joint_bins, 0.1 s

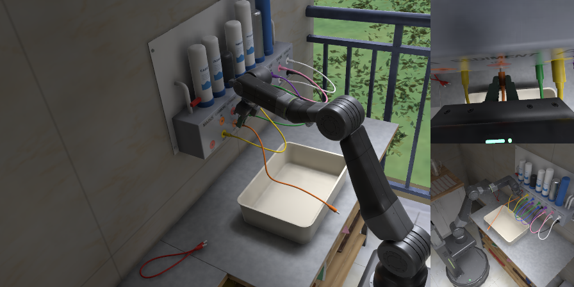R joints 13 39 44 5 73 -13, 720 -200 1130, 41 0 -91, 0 -100 0, 12. Torso joints 403. Base. Camera -32 890 1992, 52 -63 -58, -82 -55 -13

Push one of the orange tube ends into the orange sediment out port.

128 128 128 128 128 128 1 128 128 128 128
